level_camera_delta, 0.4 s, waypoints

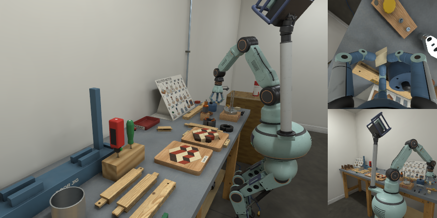R 455 443 1704, 0 100 0, -30 0 -95, 26, tips 0 -24 133, 16 10 133, -17 10 133. Base. Camera 487, 1 29 96, 100 -2 0

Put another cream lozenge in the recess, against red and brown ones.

R485435445500500500485t500504498i497497498m503497498 B500500500
